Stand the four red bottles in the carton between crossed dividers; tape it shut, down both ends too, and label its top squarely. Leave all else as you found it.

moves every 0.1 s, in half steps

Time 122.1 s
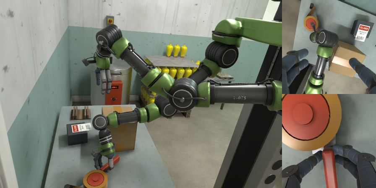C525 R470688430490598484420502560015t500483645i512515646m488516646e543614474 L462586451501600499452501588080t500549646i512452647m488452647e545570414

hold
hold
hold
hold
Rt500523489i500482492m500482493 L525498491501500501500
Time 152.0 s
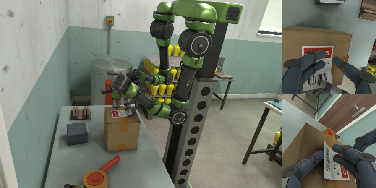C525 R496640502480540411433428483015t500483645i512515646m488515646e558622607 L474635498492595530477469592013t500515646i512486646m488485646e558627478

R500506500504498483500
hold
hold
R501498501500500500500t500501500
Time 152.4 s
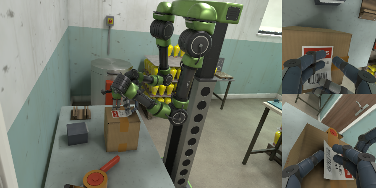C525 R496641502483542411429432482015t500483645i512515646m488515646e556623604 L474635498492595530477469592013t500515646i512486646m488485646e558627478

hold
hold
hold
R503500500 L504514502
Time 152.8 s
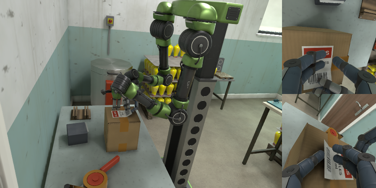C525 R496641502482542411429432482014t500484646i512515646m488515646e556623604 L474635498492595530477469592013t500515646i512486646m488485646e558627478

L506528503
L508538503
L506538503
L504534502
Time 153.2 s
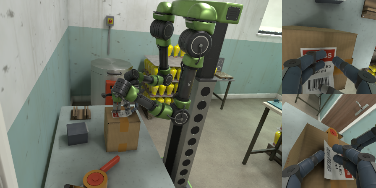C525 R496641502482542411429432482014t500484645i512515646m488515646e556623604 L475641498492595530477469592013t500515646i512486646m488485646e561627479

L504530502
Rt500499500 L503520500
Rt500499500 L504510502m500499501
L510492505i500497502
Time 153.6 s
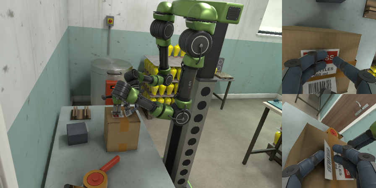C525 R496641501482542411429432482014t500484645i512515646m488515646e556623604 L475643498492595530477469592010t500515646i512489645m488488645e562627479

L521476508m500497503
L539476513i500496503m500496503
L550488514i500498501m500498501
L545512511i500500499m500500499
